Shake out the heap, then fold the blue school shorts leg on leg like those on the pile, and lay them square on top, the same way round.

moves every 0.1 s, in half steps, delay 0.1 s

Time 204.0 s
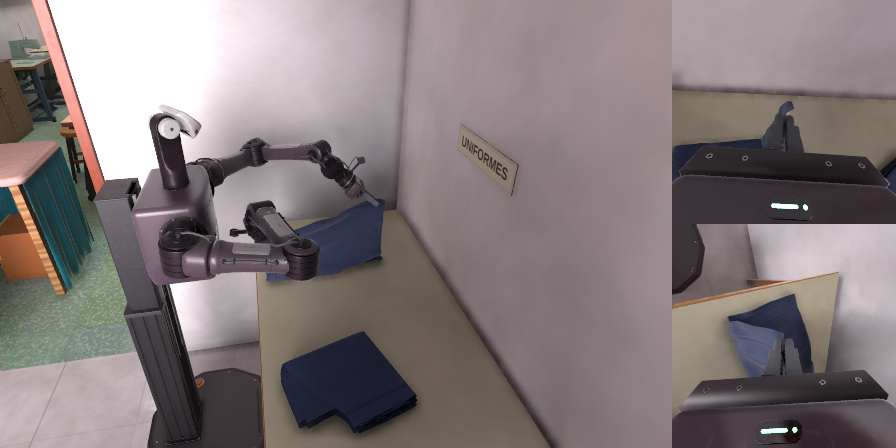C532 R433723580502578563486438577004e473663474 L535694602576564490502483402004e417658645

R499498498502500499500
L497498495
R497500497500500500500
hold
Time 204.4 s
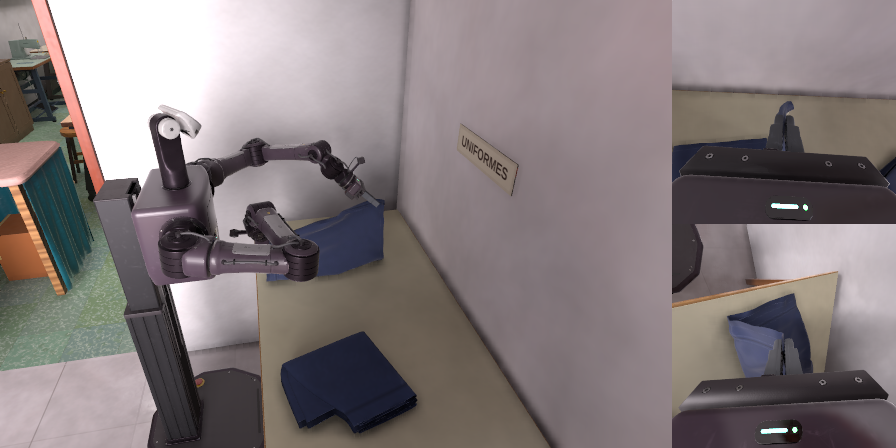C532 R433723580503577563486437577004e473664474 L535694601576564490502483402004e417658645

L499496498
hold
hold
hold
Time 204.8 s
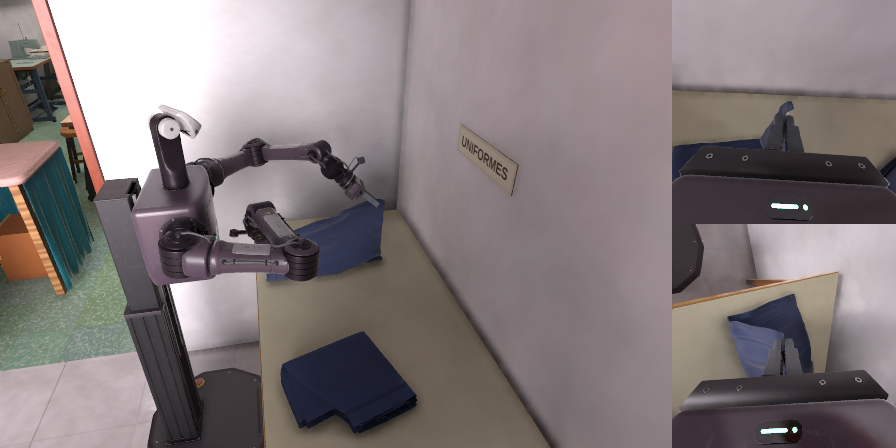C532 R433723580503577563486438577004e473664474 L535694601576564490502483402004e417658645

hold
hold
hold
hold
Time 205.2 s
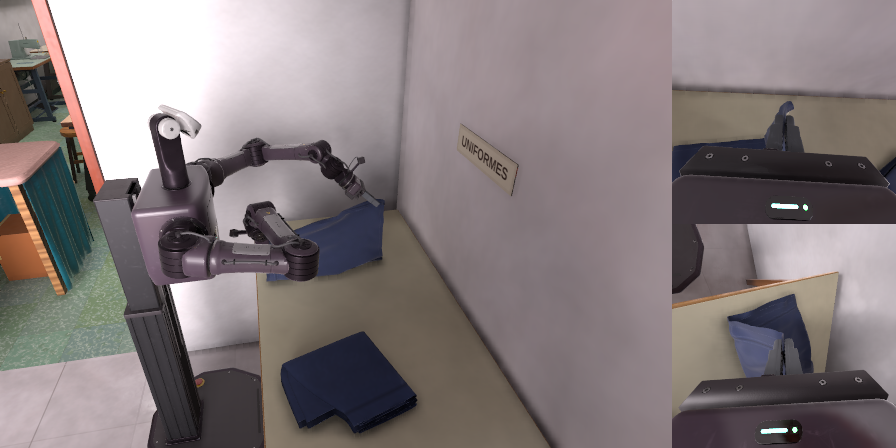C532 R433723580503577563486438577004e473664474 L535693601576564490502483402004e417658645

hold
hold
hold
hold
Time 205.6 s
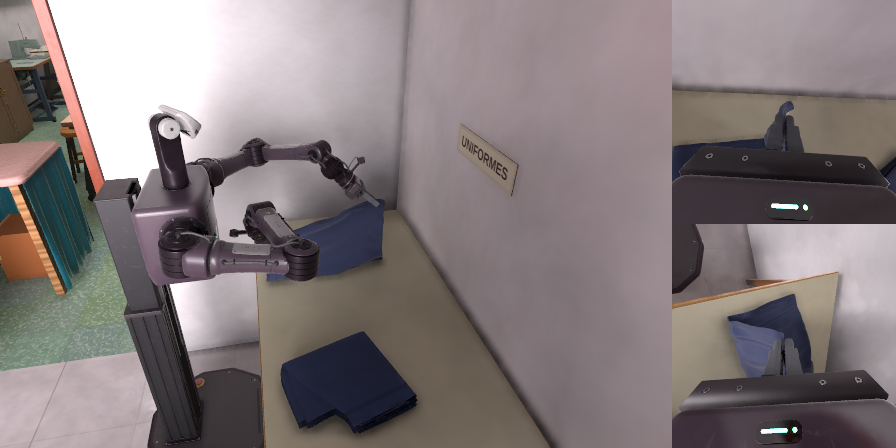C532 R433723580503577563486438577004e473664474 L535693601576564490502483402004e417658645

hold
hold
hold
R497500503 L496504505498500499500
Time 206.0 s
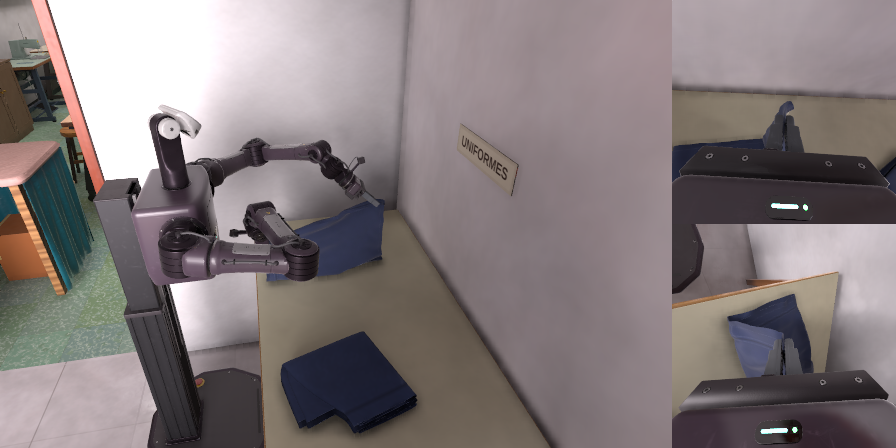C532 R433723580503577563486438577004e473664474 L535693601576564490502483402004e417658645

R497504510 L494512515
R496508513 L494520523496500499500
R495508517499500498500 L492524529496500499500
R493510519 L491530531496500499500
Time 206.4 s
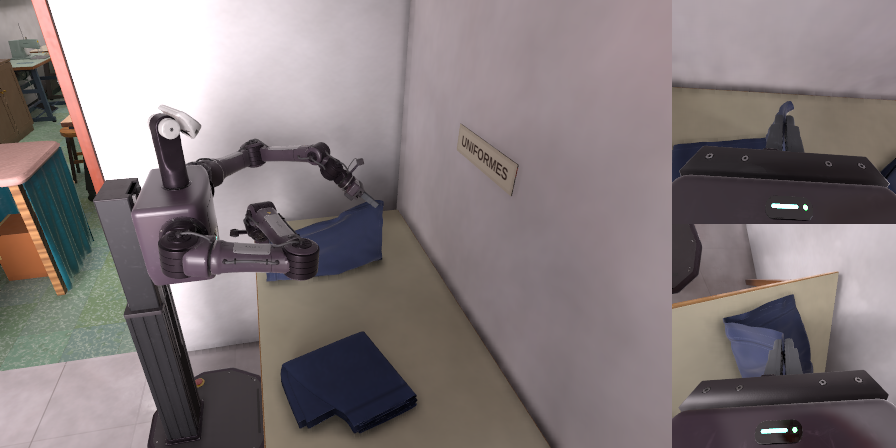C532 R433725583503578563486438577004e472665478 L534698606576564489502480402004e413660647

R495514519498498499500 L493532533494500498500
R495514517 L493536531494500498500
R495514517498500499500 L494538529494500498500
R495514517 L492540529494500498500
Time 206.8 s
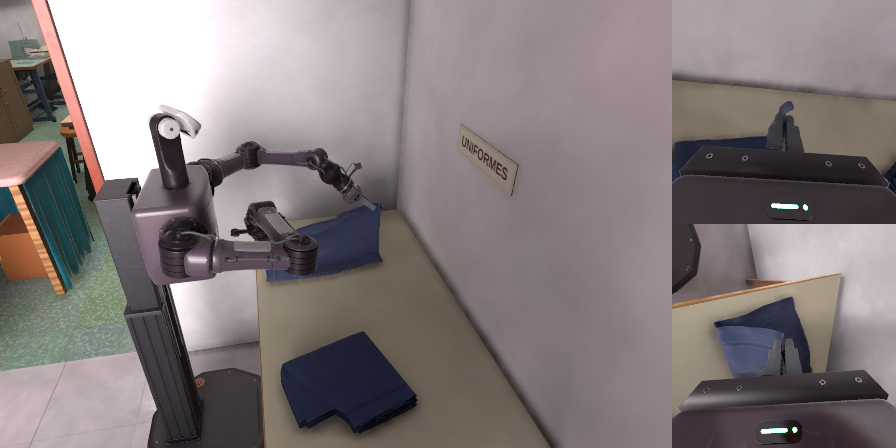C532 R432728587503578562485439578004e472666482 L533705613577562486502476403004e410663649

R493516517 L492538529494500498500
R493516517498500499500 L491538531494500498500
R494516515 L491538531494500498500
R494518515498500499500 L491536531494500498500
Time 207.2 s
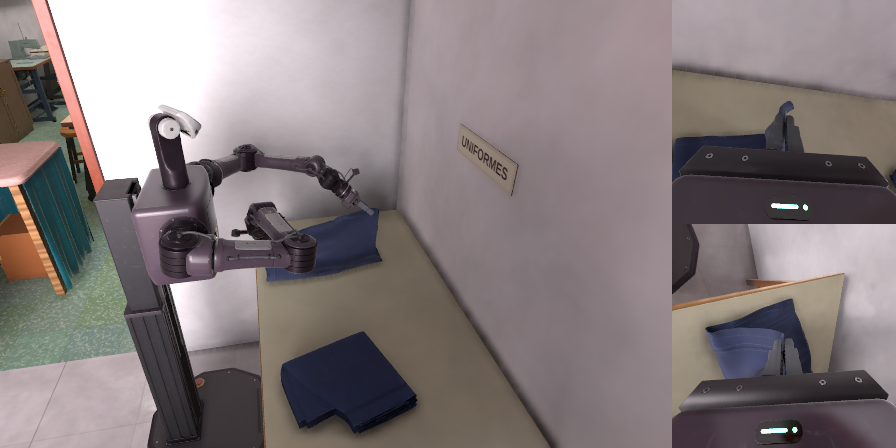C532 R431731592503579561485440579004e471668487 L532714620577561483502471404004e405666650

R494518515 L491534531494500498500
R496518515498500499500 L491536531494500498500
R496518515496500499500 L491536531494500498500
R496520515e494500523 L493534533494500498500
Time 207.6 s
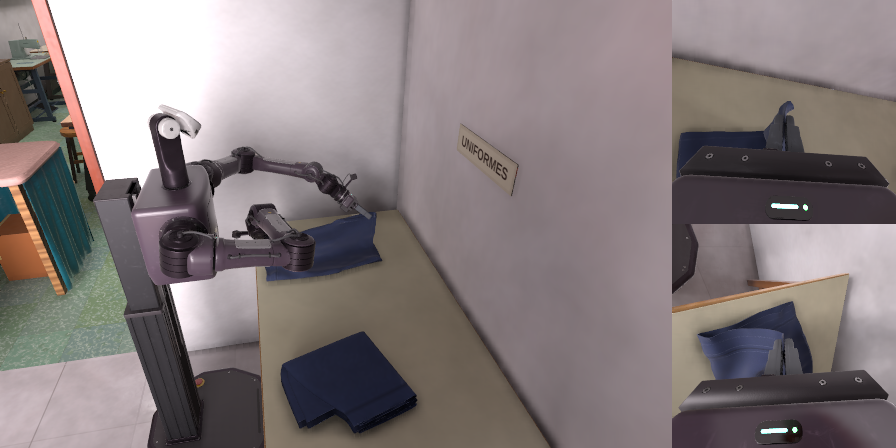C532 R430736596503581559485442580004e469670491 L531723628578559480501467406004e402669651

R494520515498500499500 L493534533494500498500
R494518515 L491536533494500498500
R494518513499500498500 L491534533494500498500
R496518513 L491536533494500498500
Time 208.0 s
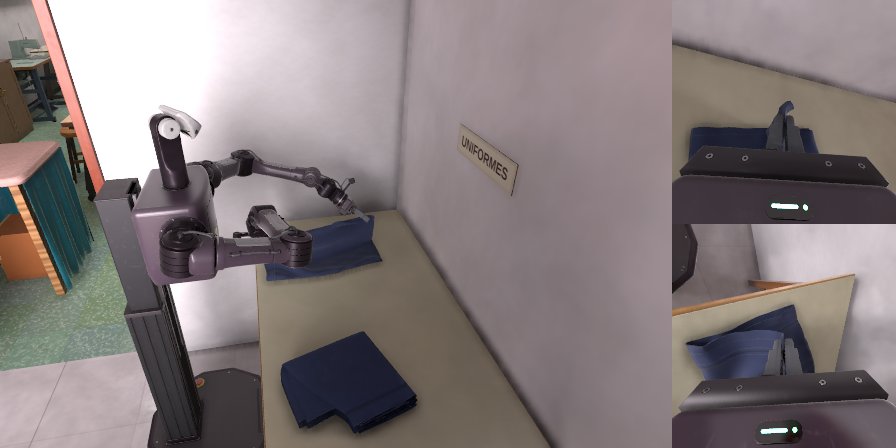C532 R429741600504582558484443581004e467671497 L529732637578558477501462408004e401672651

R496518515 L493536531494500498500
R496520515 L491536531494500498500
R496520515498500499500 L491534531494500498500
R494518513 L491530531494500498500
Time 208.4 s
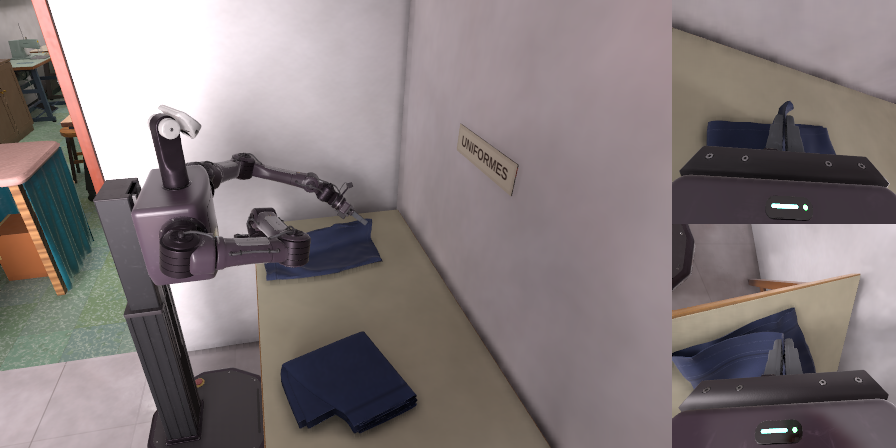C532 R429746604504582557484444581004e465673500 L528740643579556474500458409004e401675650

R493516510 L492526529494500498500
R495514509 L494522521494498498500
R496508505 L496514513
R498504501 L496506507
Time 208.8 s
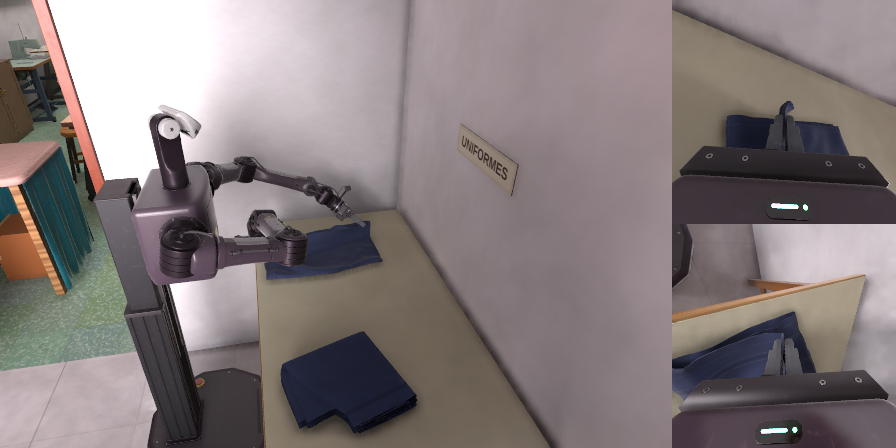C532 R428749607504582557484445582004e463675503 L527746649579554472500454411004e402678649

L498500501
hold
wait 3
L500496500
hold
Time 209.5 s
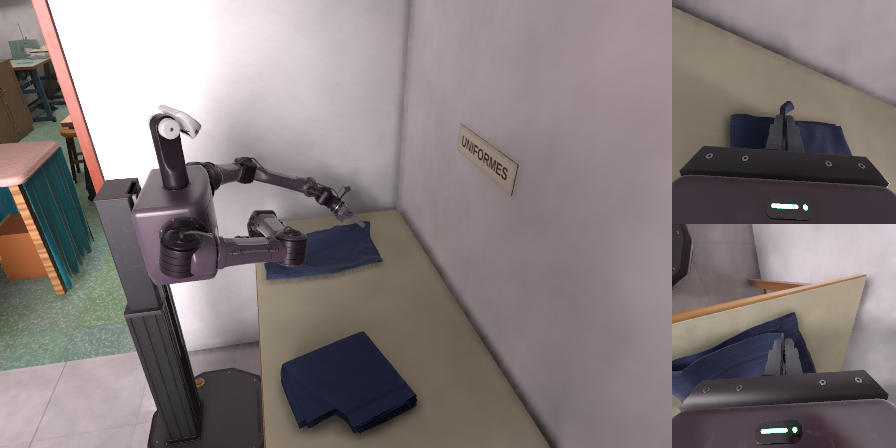C532 R428750607504582557484445582004e463675504 L527747650580554472500454411004e403678648

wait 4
R499498496
L502498492500502500500 B500500501
R502498492500502500500 L506498485 B501500504
R505498489500504500500 L512496480501502498500 B501500508
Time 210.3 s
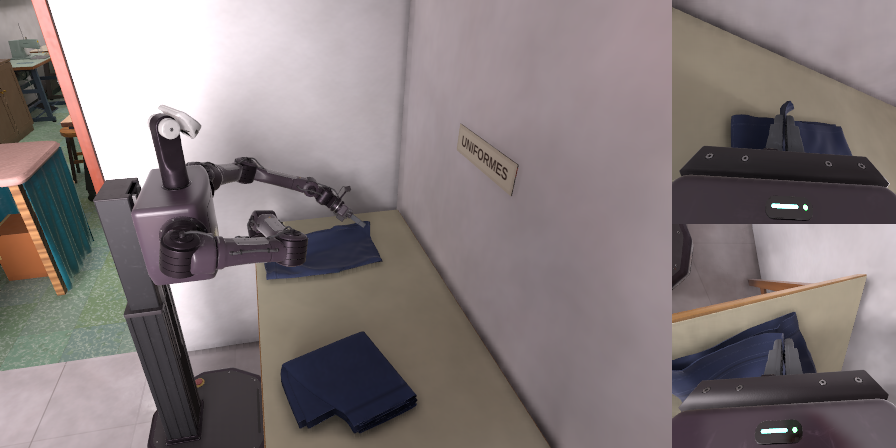C532 R428750607504582557484444582004e463675504 L527747650579554472500454411004e403678648

R510498488500504500500 L516496473501504498500 B501501511
R510498486500506500500 L517498468500506500500 B502501513
R511498484500506500500 L521498462500506500500 B502501515
R516498482500506500500 L526498458500506500500 B502501517
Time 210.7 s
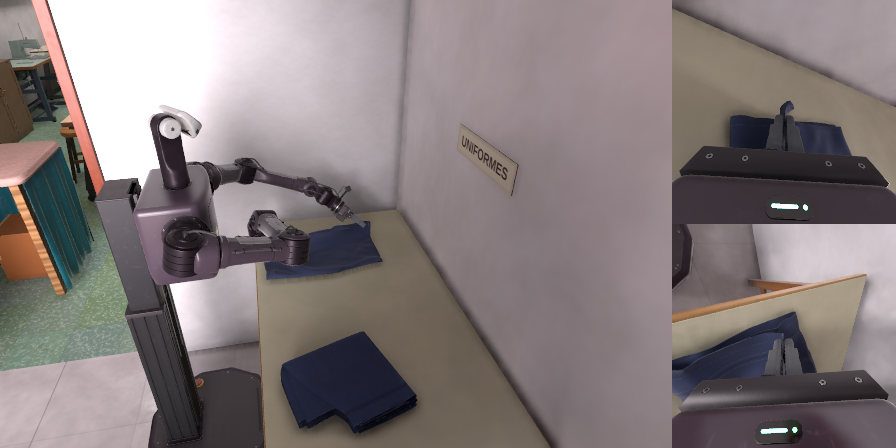C532 R428750607504582557484445582004e465675505 L527747650579554472500454411004e403679648

R517498478500508500500 L528496452500508500500 B503501518
R517498478500508500500 L529496448500508500500 B503501520
R519498478500510500500 L532496447501508498500 B503501522
R517498478500510500500 L532496447501510498500 B503501522
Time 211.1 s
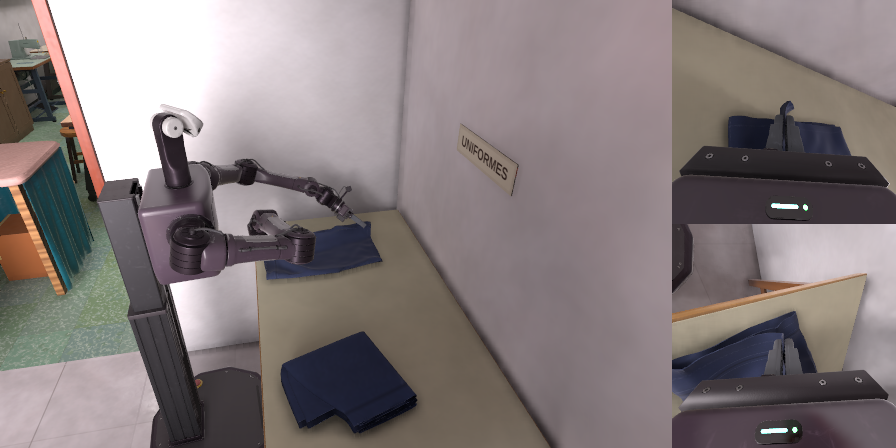C532 R429750607504582557485445582004e469675507 L527747650579554472500454411004e403680647

R517500476500508500500 L532496445500510500500 B503501522
R519498476500508500500 L532498445500508500500 B503501522
R519498476501510498500 L530498446500508500500 B503501522
R517498478501508498500 L529496450500508500500 B503501521
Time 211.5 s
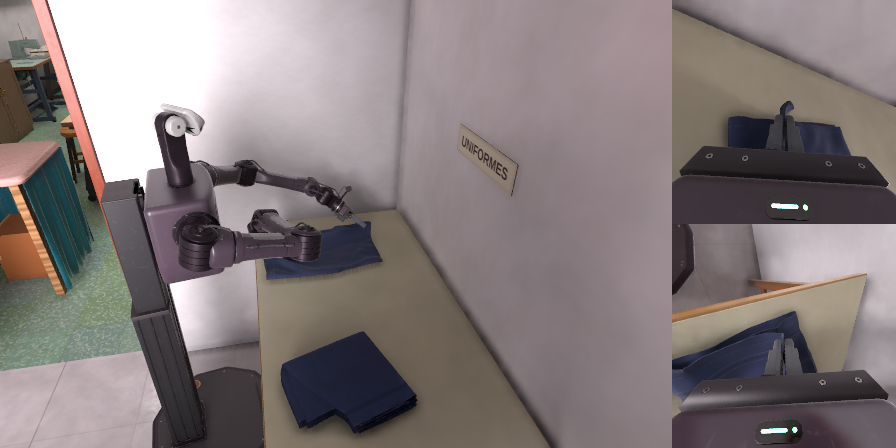C532 R429750607504582557485444582004e475676511 L527747650579554472500454411004e403681646

R516500480500508500500 L528496452501508498500 B503501519
R514498481500508500500 L525498457500506500500 B502501517
R513498483500506500500 L522498460500506500500 B502500515
R511498484500504500500e507494490 L517496468 B502500513
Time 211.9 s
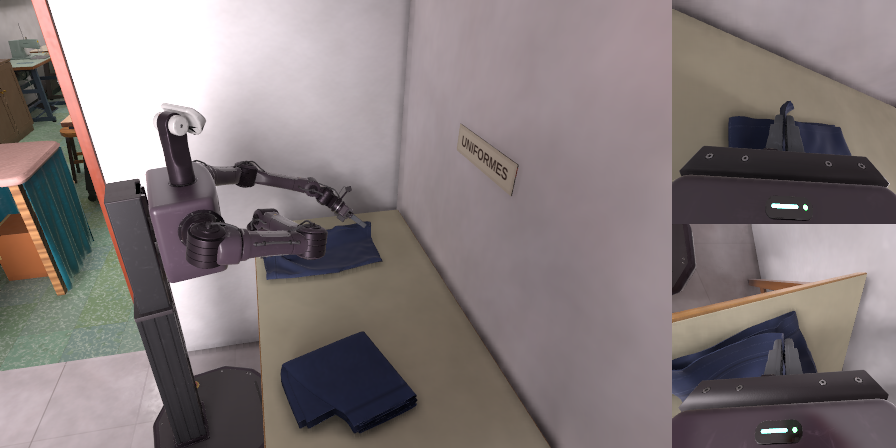C532 R429750607504582557485444582004e478676514 L528747650579554471500453412004e404681645

R508498486500504500500e506492493 L514496473500504500500 B501501511
R505498491500504500500 L510496480500504500500 B501501508
R502498494 L504498487 B501500505
hold
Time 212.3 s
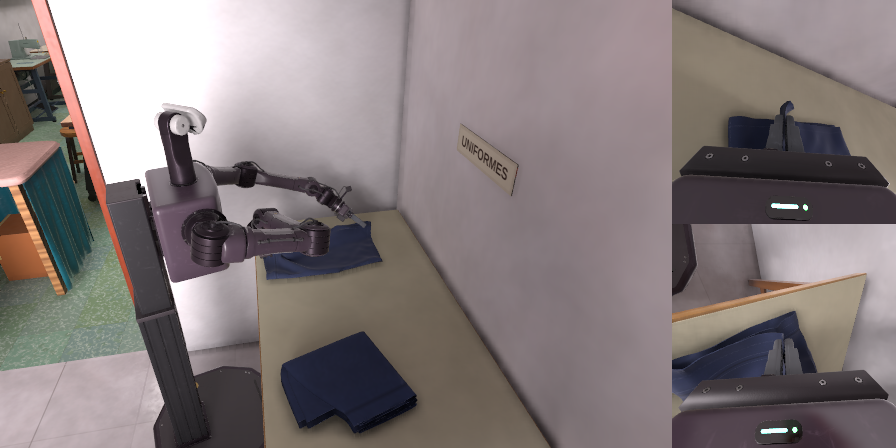C532 R429750607504582557485444582004e479675516 L527746650579554471500453412004e404681645

hold
hold
L499496498
hold
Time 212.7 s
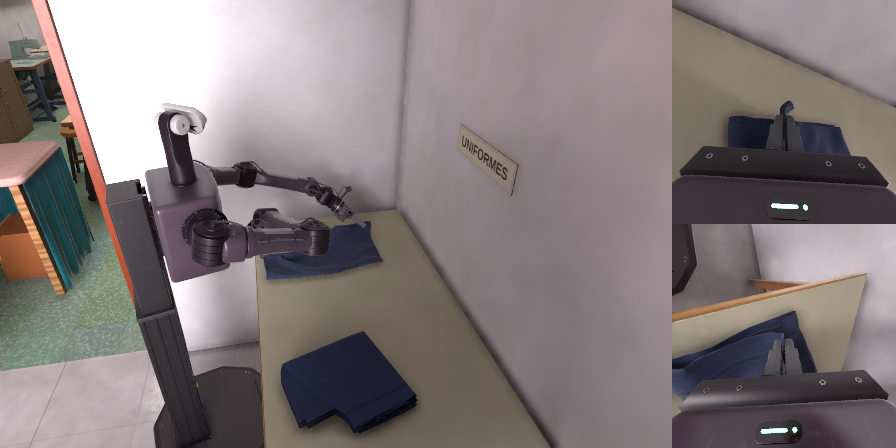C532 R429750607504582557485444582004e480675516 L527747650579554472500453412004e403681645

hold
L499498498
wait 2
R498500499498500499500 L496500501
R498502501494500498500 L495502505
R495504503490500497500 L493506510
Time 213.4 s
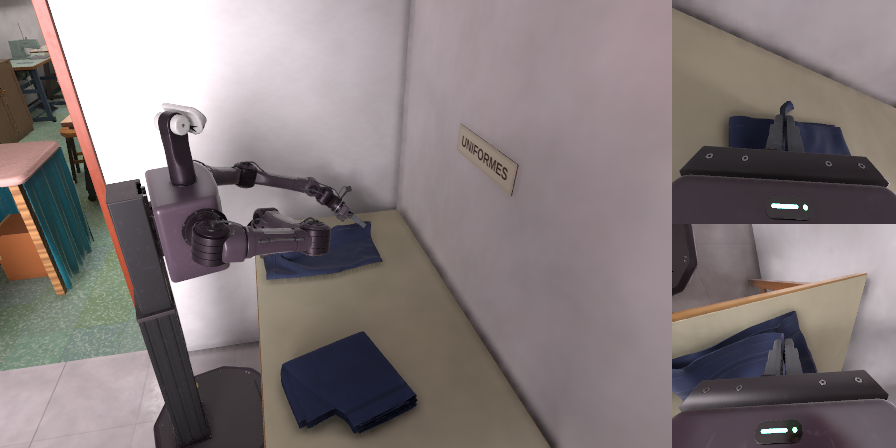C532 R429750607504583556485445582004e479675516 L527747650579554472500453412004e404681644

R495504505488500497500 L492508512
R494504507486500498500 L492510514
R492506506486500498500 L492510514
R493504504487500496500 L490510514
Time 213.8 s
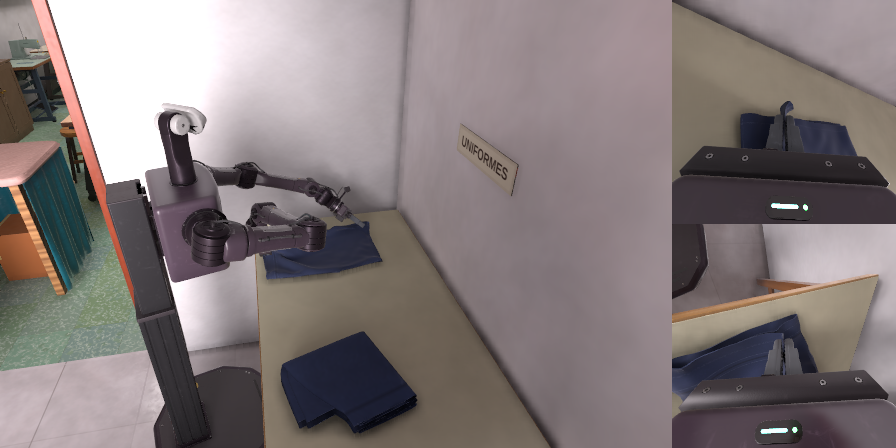C532 R428751609506588547484454587004e475675524 L526749654579554472500453412004e404682644

R495504505488500497500 L490510514502500501500
R495502503490500497500 L493506510
R496502499492500498500 L496502507
R496500499
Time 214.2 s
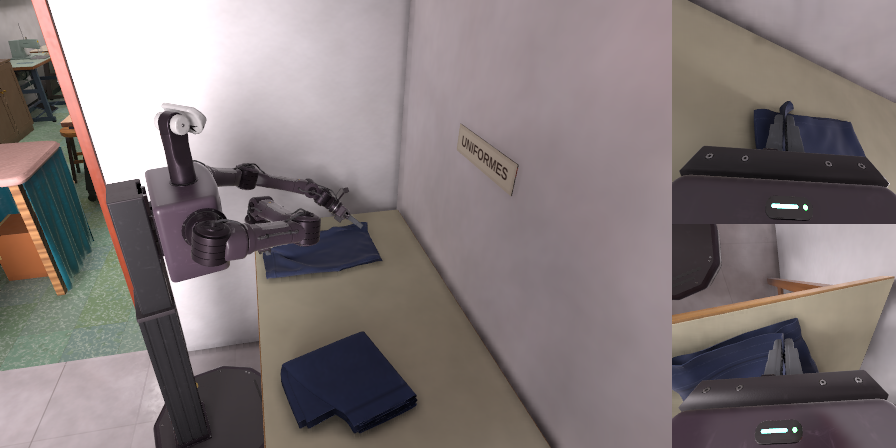C532 R427752610507591540483461591004e472674528 L524752657579554472500454411004e405683643

hold
hold
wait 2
R499498498500500500521 L499498498500500500521
hold
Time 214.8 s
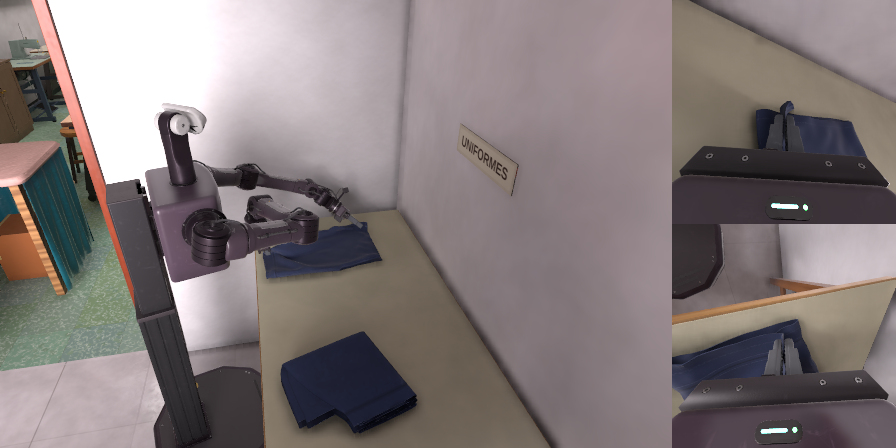C532 R427753610507592539483463591004e471674530 L524752658579554472500454411004e406683643

hold
hold
hold
hold
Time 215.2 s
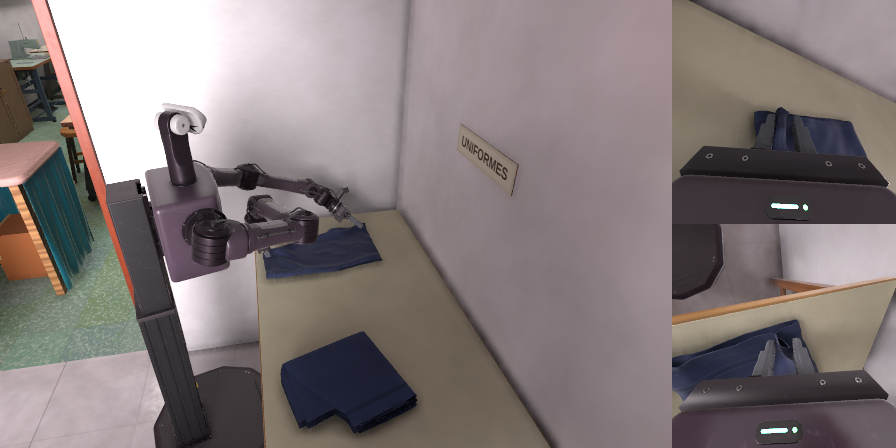C532 R426753610507592539483463591025e471674530 L524752658579554472500454411025e406683642

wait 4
L493498494
hold
hold
hold
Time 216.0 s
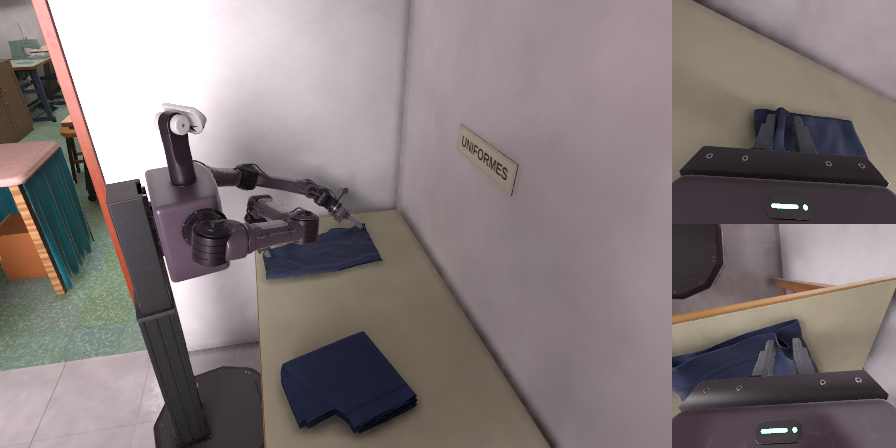C532 R426753610507592539483463591025e471674530 L524752658579554472500454411025e405683643

R498496506500500500506 L495494503500500500505
R496492513500500500517 L493490510500500500513
R494488521 L489486518
R495484524500500500520 L486482519502500501519
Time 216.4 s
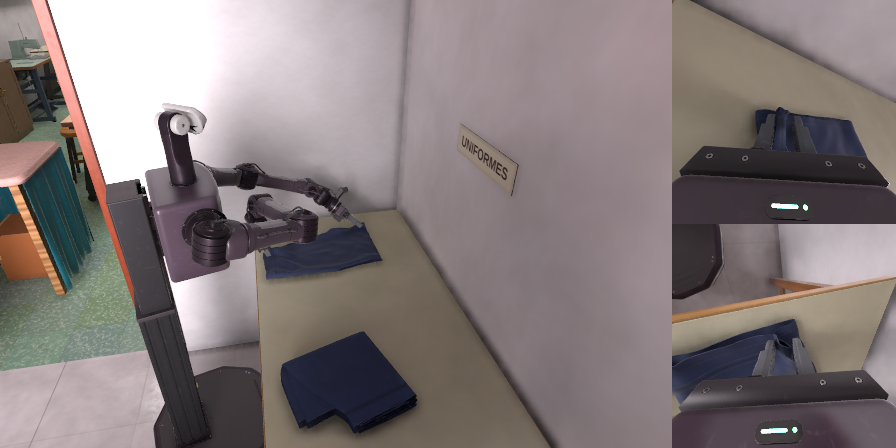C532 R426752612507592539482463591029e470674531 L524752659579554472500454411025e405683643

R495480517 L486478513504500499500
R497476512500500500505 L487474503508500500505
R500472508 L488470499510500503500
R503468505502500501504 L488466499512500503504
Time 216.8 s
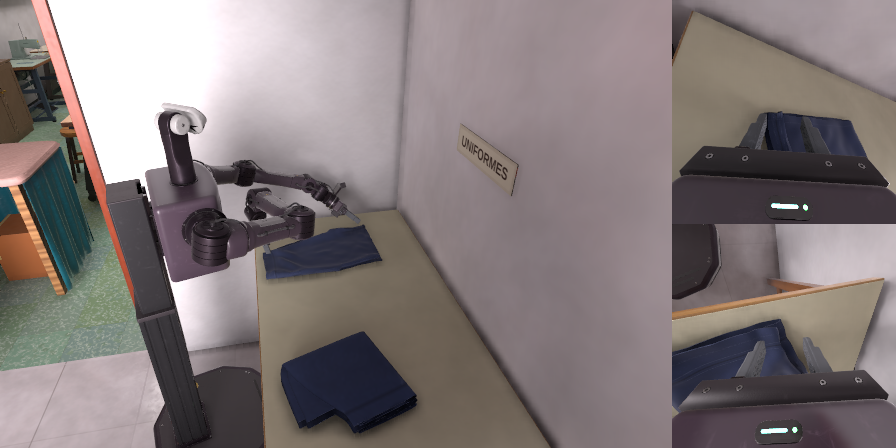C532 R426748617507592538482463591054e467672534 L521748663579555474500457410049e401680646

R505468504 L487464496512500501500
R503468503 L487464496510500501500
R502474501 L490468497508500502500
R502480501 L492478498506500502500
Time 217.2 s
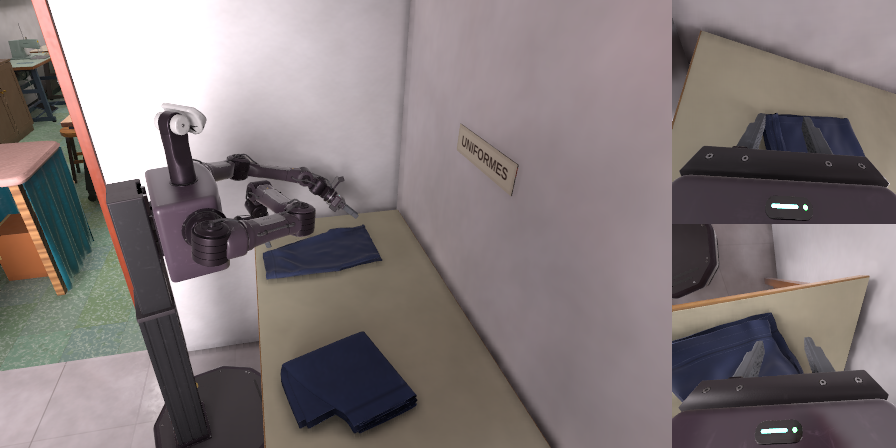C532 R427741618507592539483463591058e468668534 L518739663578558479501465406053e394674651

R502488499 L495488496
R501496496500500500503 L497494497500500500503
hold
R499498498
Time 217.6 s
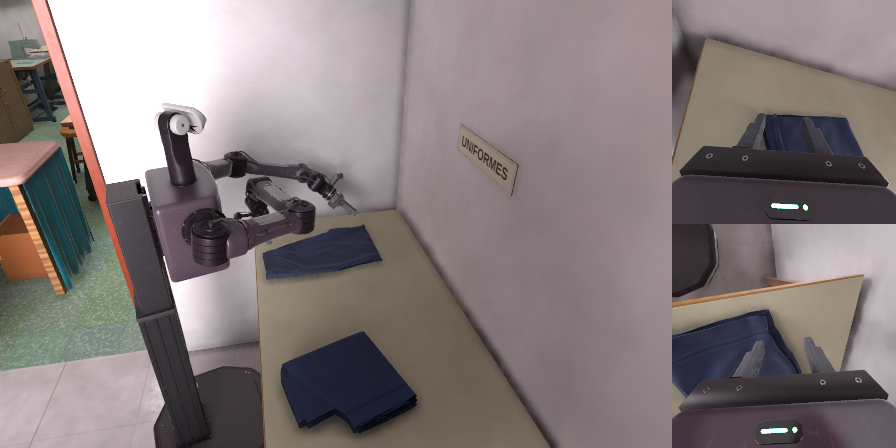C532 R427739618507592539483463591058e468668534 L518737663578559480501466406053e394674652

hold
hold
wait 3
L501498496
hold
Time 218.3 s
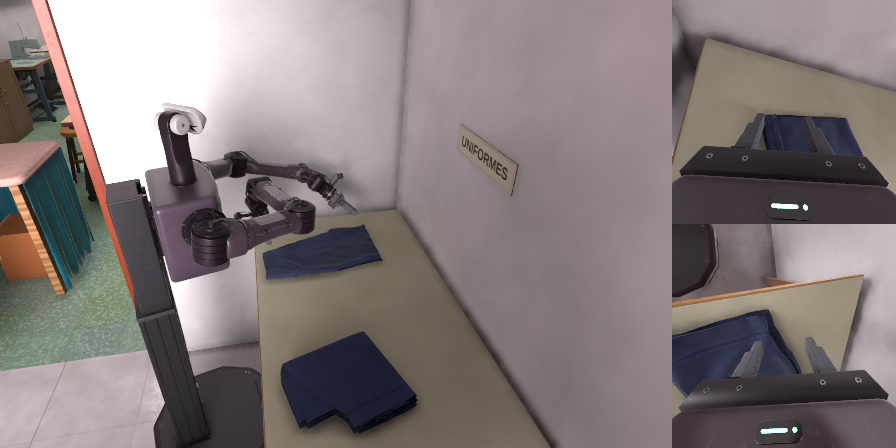C532 R427739618507592539483463591061e468667534 L518737663578559480501466406056e394674652

hold
hold
R508496492499506502500 L495494496499496504500
R518492486499512504500 L491490493496490507503
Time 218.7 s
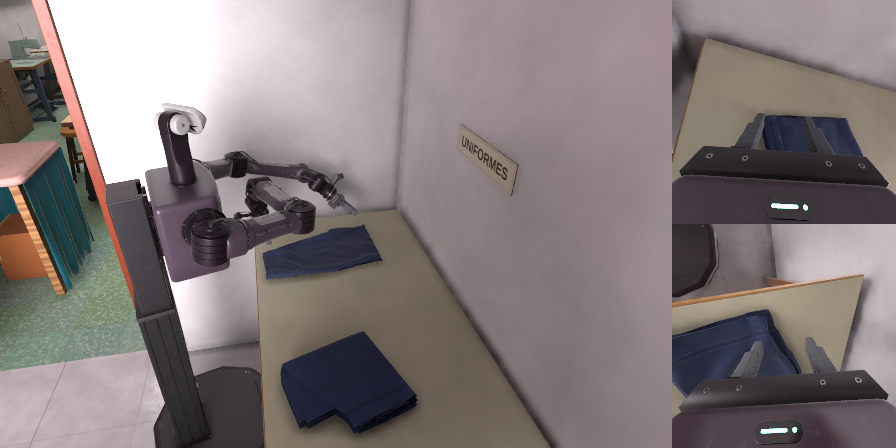C532 R427739618507592539483463591061e468667534 L518738663578560480502466406056e394674652

R526488482498516506500 L489488489493484509500
R533486478498520506503e519482483 L487488488492480512504
R540486476498524508500e519468483 L485488487491478516500
R544486475497526510504e523466477 L483486485491476516500
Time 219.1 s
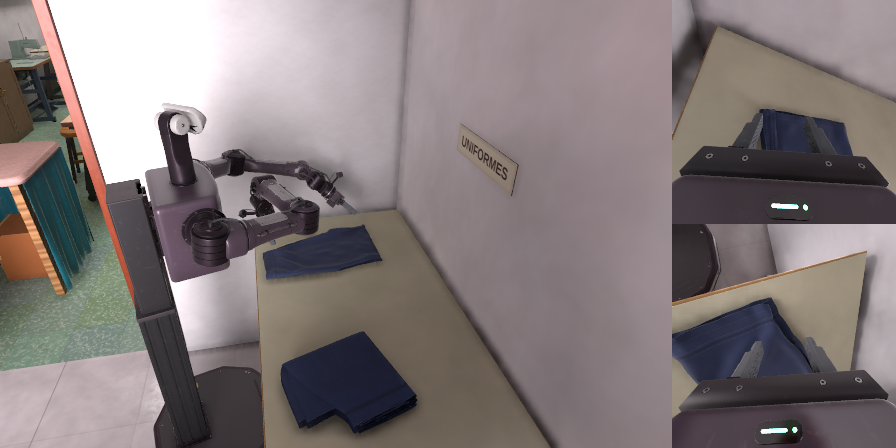C532 R434736615508593537498463593061e471666531 L516735661575565487517462409060e391672653

R542486475497526510500e521470477 L483490485491474516500
R542488475497526510500e516470480 L481492486489474516504
R542492476497526510500e516480480 L482494484489476516500e507496498
R543492479496526507500e516488482 L482494484491476516500
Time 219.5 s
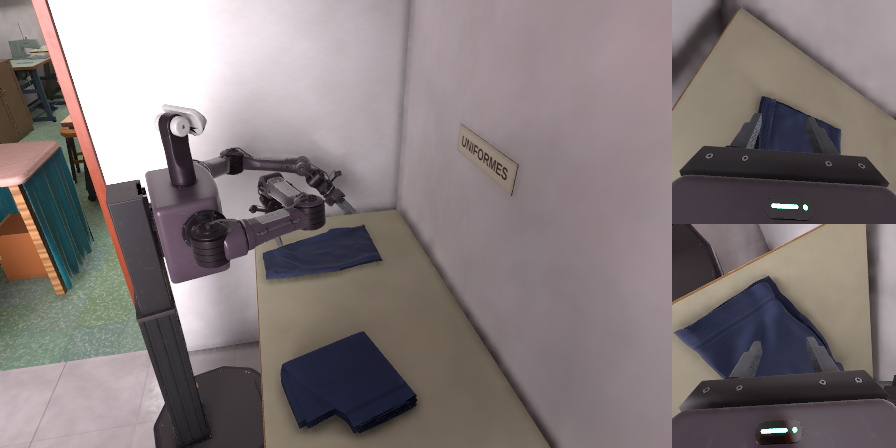C532 R444734609508594533519466592065e476659526 L512734658568573495539459418064e390671654

R541492478498526508503e514486481 L484490483491476516500
R541498478497526510504e514488479 L478500483491474518504e514502494
R543496481497526510500e512494480 L480496484489474516500e521494493
R540496482497526510500 L480498484489476516500
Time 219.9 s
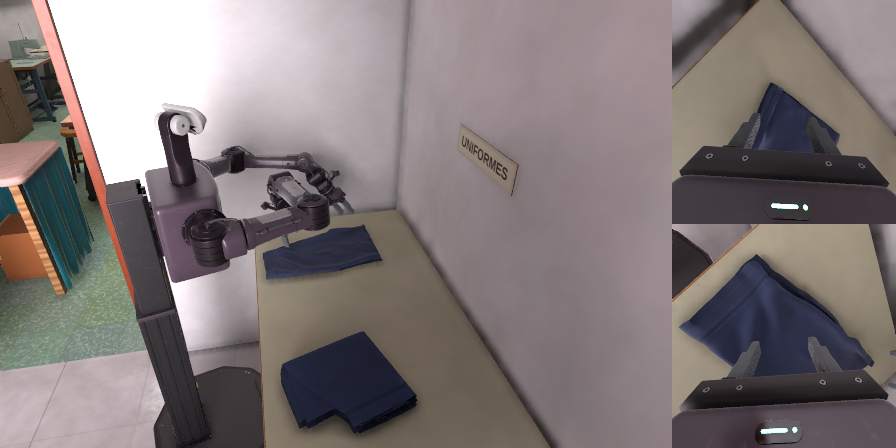C532 R453733605508595529540470587069e479656521 L508733655559581502559459430068e392669654

R540498482497526510500 L480500484491476518500
R540498482498526508503e509494484 L480500484491474518504e524498490
R540500482498526508500e506492485 L480500484489474516500e519500491
R540500484497526510500 L478502481489476516500e529498487
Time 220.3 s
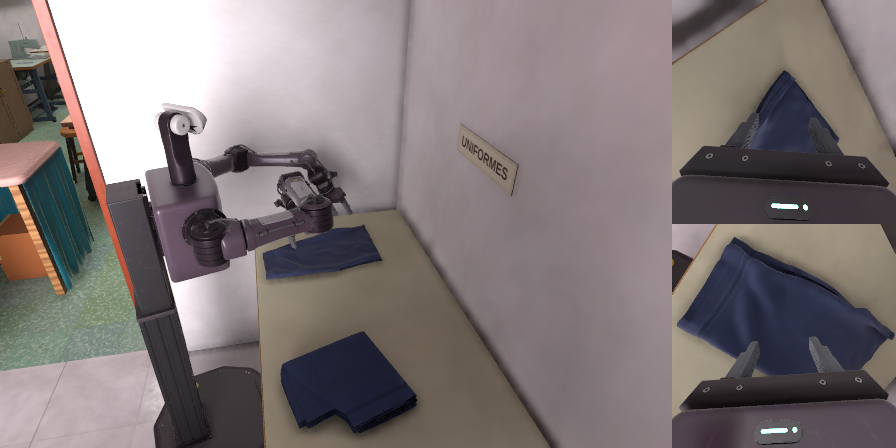C532 R464733602507596526561476576072e482655515 L503734652546589506578463449072e397668652

R539504486497526510500 L478504481491476518500
R539508486498526508500 L478508481491476518500
R539510486498526508500 L478510481489474516500
R539510486497526510504 L478510481489474516504
